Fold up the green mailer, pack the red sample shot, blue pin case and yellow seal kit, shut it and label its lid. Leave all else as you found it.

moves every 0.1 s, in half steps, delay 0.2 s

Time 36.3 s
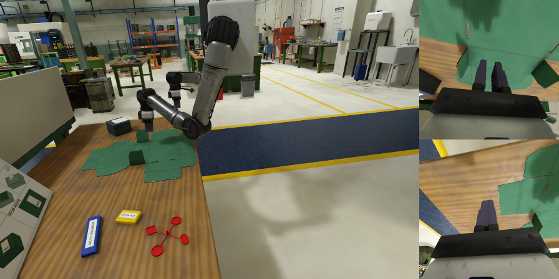C525 R445599586500600500518500402000e495562650 L418609517490600498517500401015e483588474

R511520472 L585510418
R518532455500502500500 L583510414e587502417
R524542442 L583510412500500496500
R527546435 L580512411
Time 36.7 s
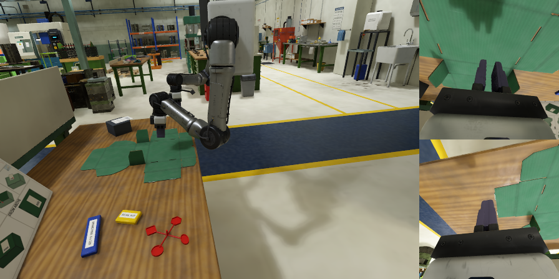C525 R446602582500600500518500402000e495565648 L437610499489599498517500401015e503592459

R527544439 L576512412500500494500
R521536452 L574510411501500491500
R514524467 L573510409501500491500
R506512483 L570510412501500491500
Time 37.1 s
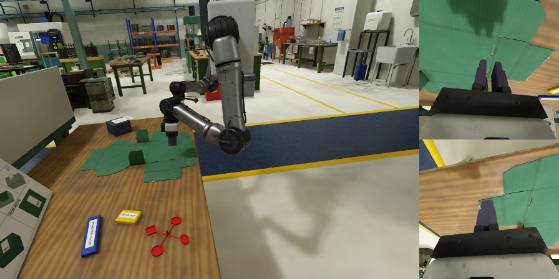C525 R452612569500600500517500402000e496573638 L454612480493600499517500401015e522590441

L565508421501500491500
L547506438
L533506458500500496500
L518504479
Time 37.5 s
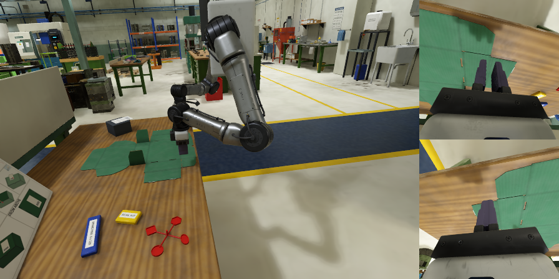C525 R453615565500600500517500402000e497576634 L469614461499600500517500401015e539580425

hold
hold
hold
Le495496491
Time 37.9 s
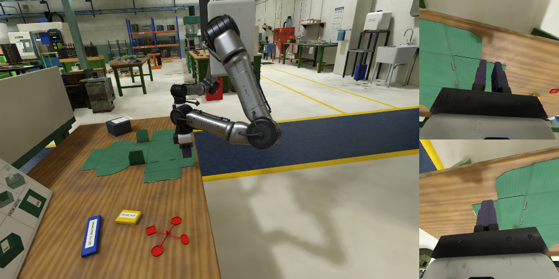C525 R453614566500600500517500402000e497576634 L472615457500600500517500401015e544576420

Le479484461
Le462470433
Le453462426
Le448458429
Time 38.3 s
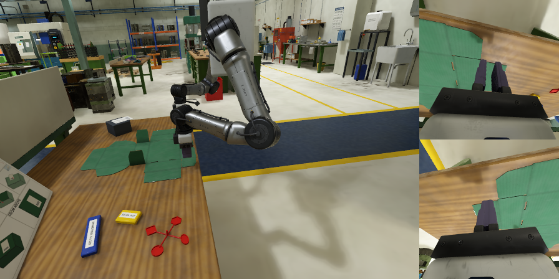C525 R453615566500600500517500402000e497576634 L472615457500600500517500401015e542574417

Le446458435
Le444458440
Le442458447
Le442458453
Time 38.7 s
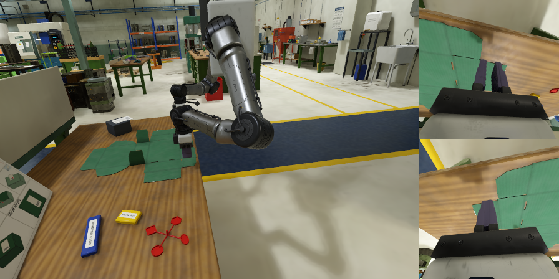C525 R453615566500600500517500402000e497576634 L472615457500600500517500401015e531566401

Le443460461
Le445462467
Le447462473
Le449464476
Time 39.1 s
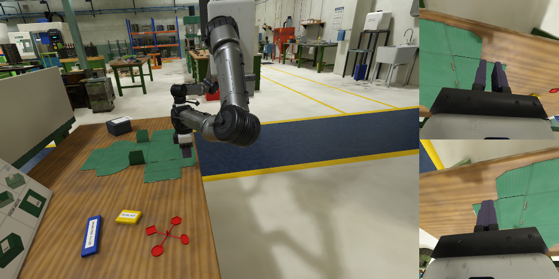C525 R453614566500600500517500402000e497576634 L472615457500600500517500401015e519557391

Le450468480
Le454470485
Le459472487
hold
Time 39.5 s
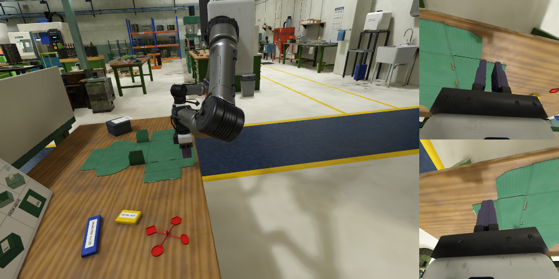C525 R453615566500600500517500402000e497576634 L472615457500600500517500401015e507549386

hold
hold
hold
hold
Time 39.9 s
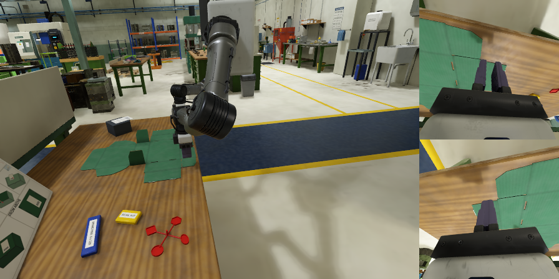C525 R453614566500600500517500402000e497576634 L472615457500600500517500401015e502546385

R500516500 L500516500500500500486
R500536500 L503534501
R502550499 L504548505
R501554497 L502556506e499524515
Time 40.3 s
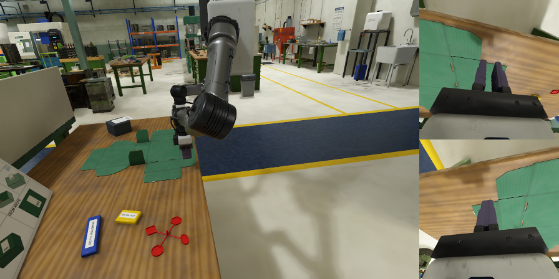C525 R453617566500600500517500402000e497576634 L472617457500600500517500401015e502546385

R501550497 L501552504
R501540497 L498540501
R501526497 L501526502
R501516497 L501514502
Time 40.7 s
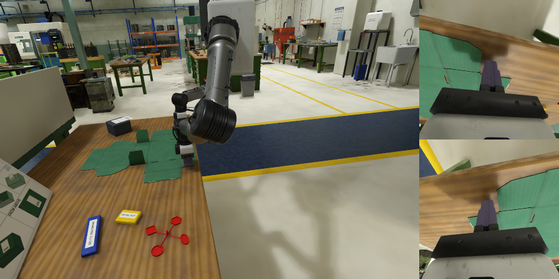C525 R453628565500600500517500402000e499578632 L472628458500600500517500401000e502551388

R499510498 L498510501
R499510498 L498508501
R500508500 L500508500
R501508502 L500510500
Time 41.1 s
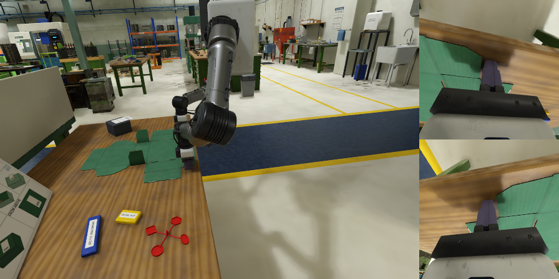C525 R453632565500600500517500402000e500578631 L472632458500600500517500401000e503553390

hold
R501510502
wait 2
R502508495 L500508506
R502506489 L498506511
R504504482 L497506520
R506504475 L494506525
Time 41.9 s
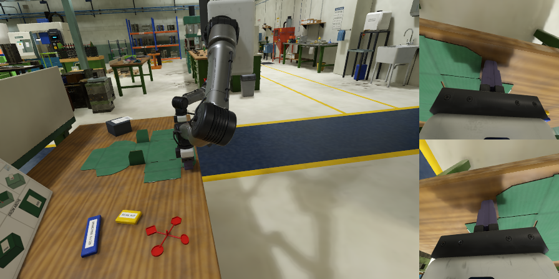C525 R453632565500600501517501402000e500579631 L472632458500600500517500401000e503554390

R504504482 L497506520
R505502483 L495504517
R505494483 L496496518
R504484482 L496486518
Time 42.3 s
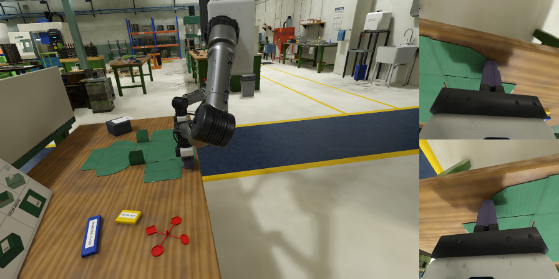C525 R453632563500600502517502402000e500580629 L472632460500600498517498401000e502556391

R504476482487500499500 L497476520514500503500
R505476479477498496500 L496474523523500504500
R505478479473500495500 L498478522527500505500
R501480487473502495500 L498482511527500505500
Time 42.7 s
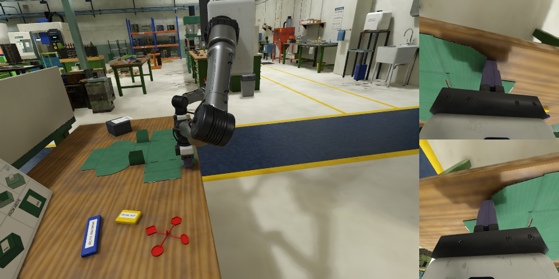C525 R454629562500600500517500401000e500580630 L471629461500600500517500401000e502555390

R502482489473500495500 L499482509527500505500
R501486487473500495500 L499484513527500505500
R504488482475500494500 L496488518525500504500
R504488477477500496500 L494488524523500504500
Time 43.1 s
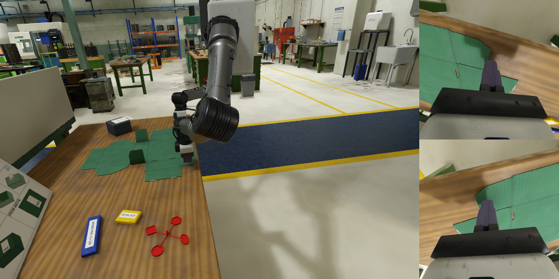C525 R454625558503598480517480404000e502578633 L471625464496598520517521404000e504549386

R505484468484500497500 L494484530516500503500
R507480461 L493480539507500502500
R508482448502500499500 L490482553498500501500
R509486439507500502500 L489486562493500498500e472554540
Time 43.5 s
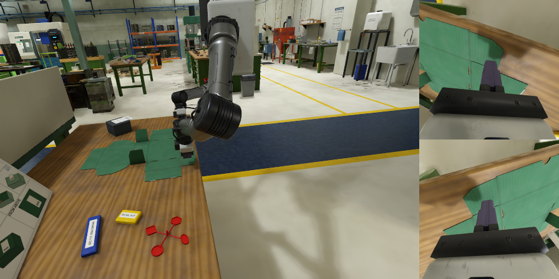C525 R455622553506593464516464408000e504578633 L470622470494593536516536408000e505547385

R511500438510500503500 L489500564490500497500
R511514443511500502500 L489514557487500499500
R510526452514500503500 L493526550486500497500
R509534460514500503500 L492534541487500499500
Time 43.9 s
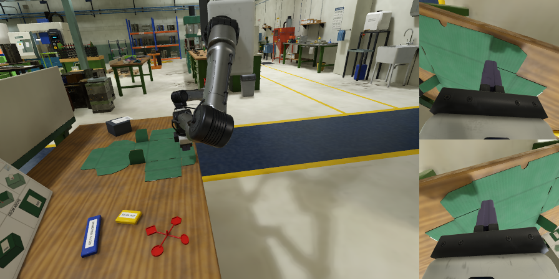C525 R457619541506595468516467407000e501583623 L468619482494595532516533407000e500558393

R506536470511500502500 L493536528489500498500
R504532482509500501500 L498532518490500497500
R501522491507500502500 L499522509493500498500
R500512496504500500500 L500512504496500500500
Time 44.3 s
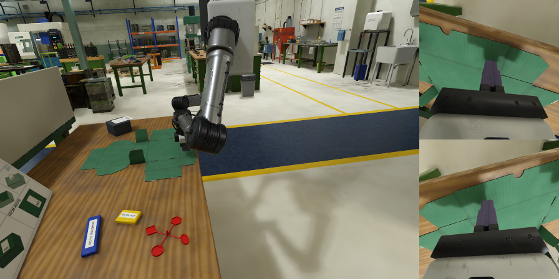C525 R459626532504597477517477404000e499587612 L466626491496597523517523404000e497569405

hold
hold
hold
R494494519503498501500 L500494496498498501500
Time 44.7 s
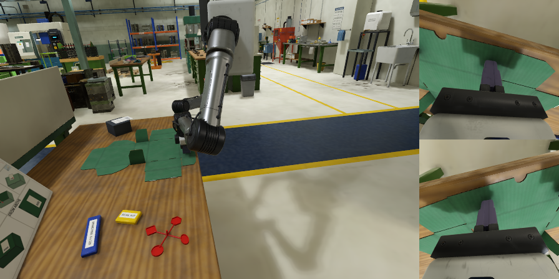C525 R459629530503598481517481403000e499588609 L466629493497598519517519403000e496572408

R488488543507498502500e487488535 L503488486496498500500
R481486569510498503500 L508488463490498497500
R477488589511498502500 L513490436486498497500
R479494599513498501500 L519492412486498497500
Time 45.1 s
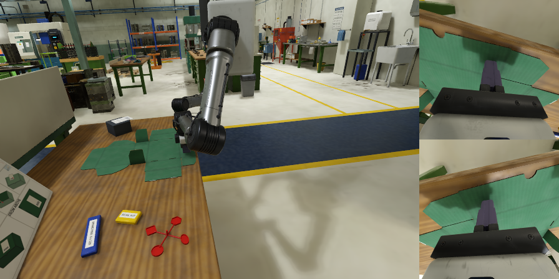C525 R458627537503599484518484403000e498587613 L467628490497599516518517403000e496571407

R480498601516498503500 L521498401484500497500e516440439
R481502592516500503500 L521502407484500497500
R482506579514500503500 L514506422489500498500
R490518553 L511518449493500498500
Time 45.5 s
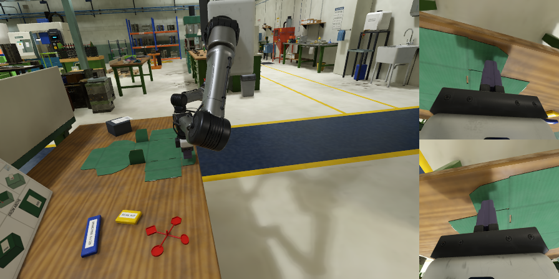C525 R453626558501600495520495402000e497580627 L470626471499600505519505402000e499561396

R494530525504500500500 L507528472
R499526509 L503526490497500499500
R501516497 L498516501
R502508493 L497508510
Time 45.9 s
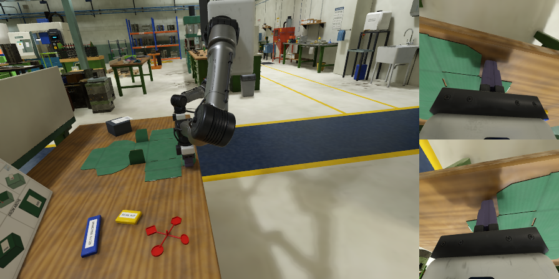C525 R451630568500600500520500402000e498576634 L472631461500600500519500402000e502555391

R502504489 L498504511
R503504484 L496504518
R505504483 L495506521
R503504486 L497506516
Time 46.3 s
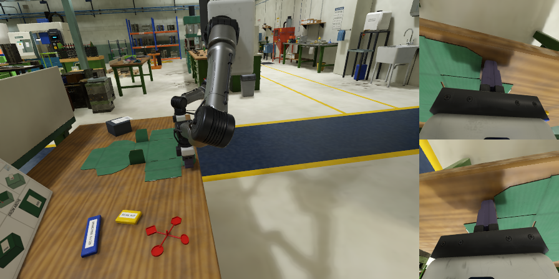C525 R451632567500600501520501402000e498577633 L472632462500600499519499402000e502557392

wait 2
R503502490 L499504509
R503500490 L499502509
R503492490 L499492509
R503480490 L499482509
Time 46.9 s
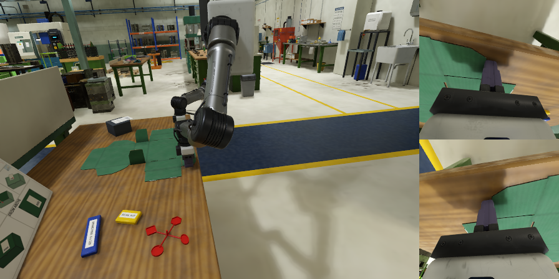C525 R451632566500600502519502402000e498578632 L472632463500600499519498402000e502558393

R502470489 L498472511
R503468484 L497468514
R504468482 L496468518
R505470479 L495470521
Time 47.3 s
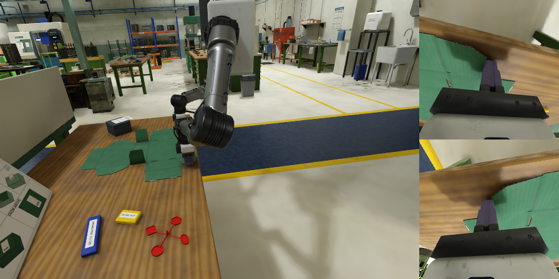C525 R451628565500600502519502402000e498578632 L472629464500600498519498402000e501557393

R505476479 L496474523
R504484482 L496482518
R501492497 L499492503
R497502516 L503502484
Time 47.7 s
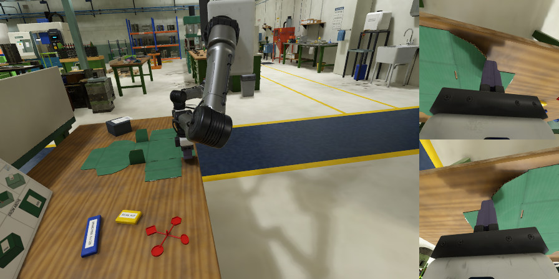C525 R452622563500600502519502402000e496578631 L471622466500600498519498402000e500557393

R493518528 L507518472
R493532528 L507532472
R498540518 L505540483
R498540507 L502540493
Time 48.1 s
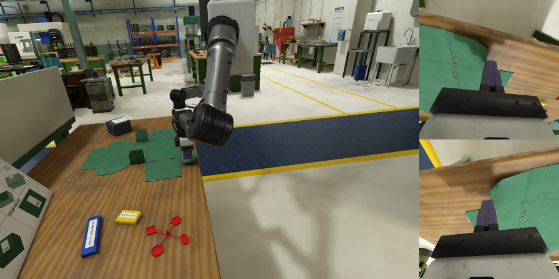C525 R451622566500600501520501402000e497577633 L472622464500600500519500402000e501555391

R500532500 L500532500e496508506
R499520498 L498520501
R499510498 L498510501
hold
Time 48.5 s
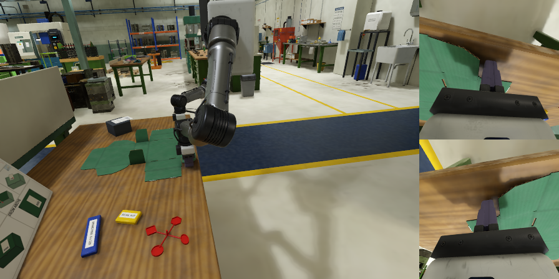C525 R451630568500600501520501402000e499577633 L472631462500600500519500402000e502556391

hold
hold
R503500490 L498500507
R505500483 L495500517
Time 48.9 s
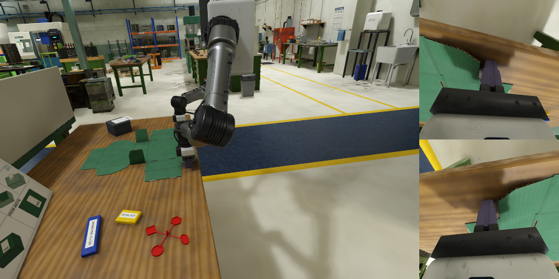C525 R451632568500600500520500402000e499577633 L472632462500600500519500402000e502556392

R504500482 L496500518
R501498487 L497498514
R501492487 L497492514
R502486489496500500500e494498500 L496486512504500500500
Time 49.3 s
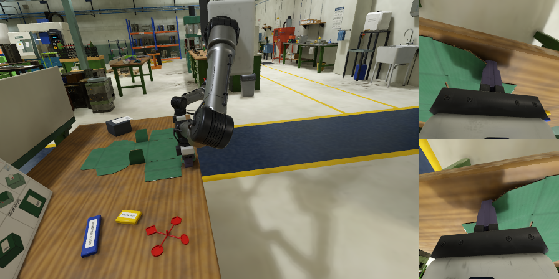C525 R452632565500600501519501402000e499578631 L472632464500600499519499402000e501558393

R504484488489500498500e496494508 L496482512510500503500
R504482488484500497500 L497482514517500505500
R503482486477500496500 L497482514523500504500
R505482485473500495500 L497482516527500505500
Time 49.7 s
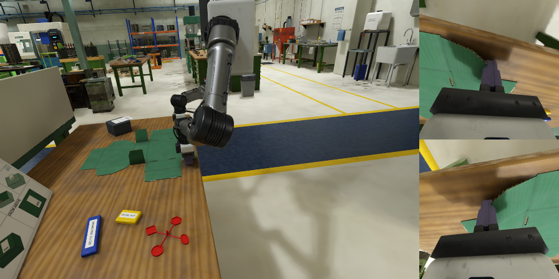C525 R452628564501600497519497402000e498578632 L471629465499600503519503402000e501557392

R505484485472500493500 L497484516528500507500
R505486483472500493500 L496484518528500507500
R505488479475500494500 L496486523525500506500
R506488475477500496500 L495486527523500504500
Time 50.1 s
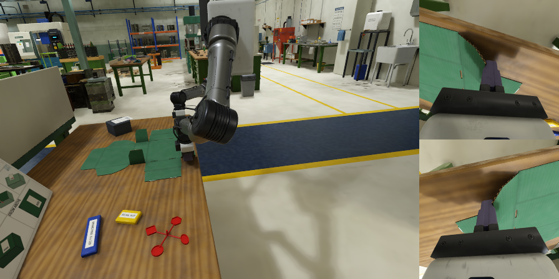C525 R452624561504597478519477404000e500576636 L471625468495597522519523404000e504552388

R507484468484500497500 L493484532516500503500
R509480460493500498500 L491480540507500502500
R511482449502500499500 L490482553500500500500
R513488438507500502500 L487488562493500498500
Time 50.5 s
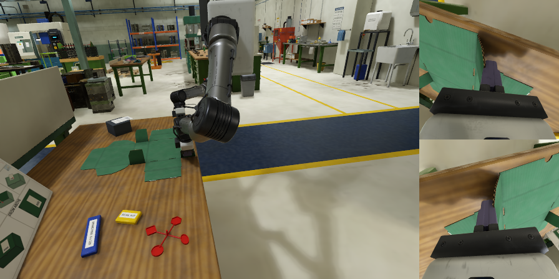C525 R453621555507593464518463409000e502576636 L470621474493593536518536409000e504550387

R514502433510500503500 L486504567489500498500
R512516440511500502500 L487516562489500498500
R510526452514500503500 L491526550486500497500
R508532459514500503500 L491534540486500497500e475544554
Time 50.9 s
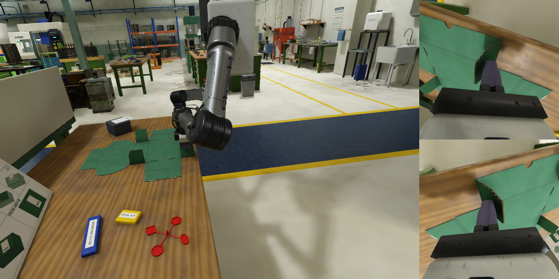C525 R456620542506595469518468407000e499582626 L467620487494595531518531407000e500561396

R506534470511500502500 L494536530489500498500e480532544
R504532482509500501500 L496532518491500499500
R504522492507500502500 L499522509493500498500
R503512497504500500500 L500512504496500500500
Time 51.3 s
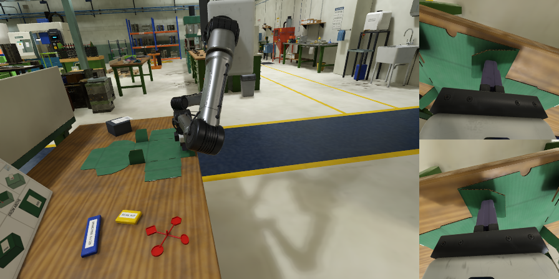C525 R458627534504598478519478404000e497586615 L465627495496598522519522404000e495571408

R502506499
L500502500
hold
hold
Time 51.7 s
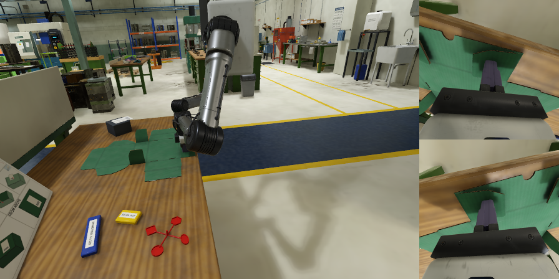C525 R458629533504598481519481404000e497587613 L465629496496598519519519404000e495573411

R499480509501500502540 L503480490499500498540
R496456518503500501500 L504456482497500499500
R491432529 L504432471
R489418534503500501500 L500418466497500499500
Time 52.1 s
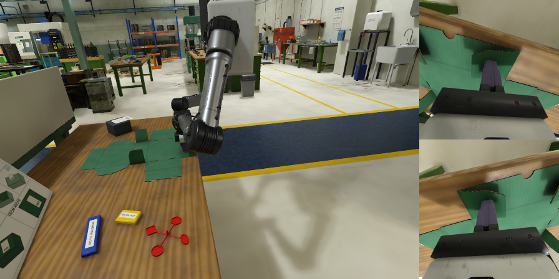C525 R458626535503598482519481404000e497587613 L466626494497598518519519404000e495573410

R492432531503500508500 L484432468498500494500
R495456521502502516500 L462456471498502488500
R497476516501502527500 L432476472497502480500
R499488509500502534500 L408490470497502474500e432478506
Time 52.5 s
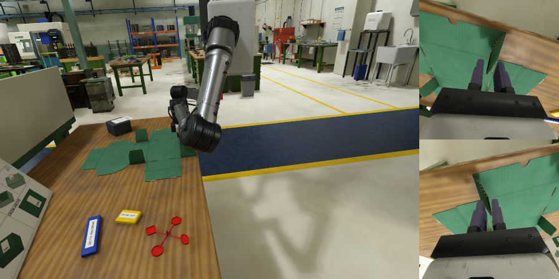C525 R456611541499599483520484403018e494584618 L464611487499599517519517403028e493566403

R499494509499504539500 L398494472496502472500e426480514
R501494508500504540500 L395492470496502472500
R503492509502504540500 L398492472498502471500
R501492508500502540500 L398494472498502471500
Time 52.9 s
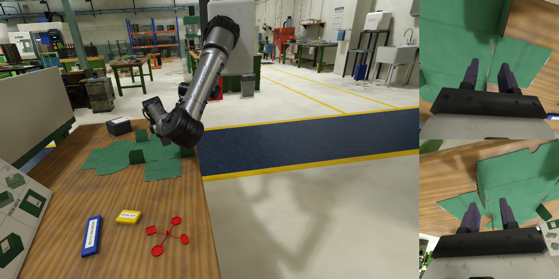C525 R456608543473595484521489403040e499583624 L444609481519597514520510403040e479562404

R501492508500502540500e532492522 L397494470496502472500
R502494510502504540500e530492519 L400494473497502474500
R501504508501504532500 L419506477497502480500
R501520504500502523500 L443522483497502486500
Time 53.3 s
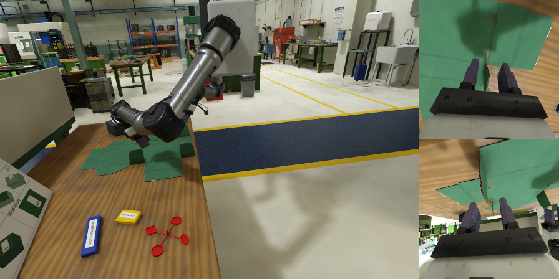C525 R456606545445582486521497402040e506581628 L421607475540591512520503402040e464559412

R503542501499500513500 L471544490497502492500
R503558501500500504500 L492560496
R501556502 L502560499498500501500
R500546500 L502548499
